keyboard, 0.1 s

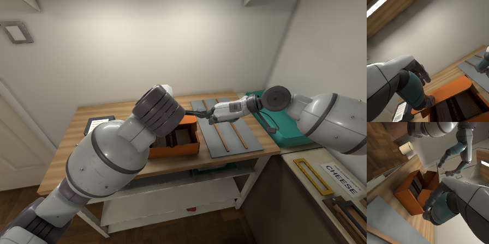R 127 456 516, -28 80 53, -96 -22 -17, 0, tips 22 46 153, 30 65 155, 6 65 154. L -66 366 456, -8 92 38, 18 39 -90, 40, tips 21 -28 153, 30 -88 154, 6 -88 154. Base. Head -11 42. Camera 597, 0 67 74, 100 0 0

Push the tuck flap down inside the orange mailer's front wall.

R> a4 f2 w15 k4 q1 thumb 0 1 0
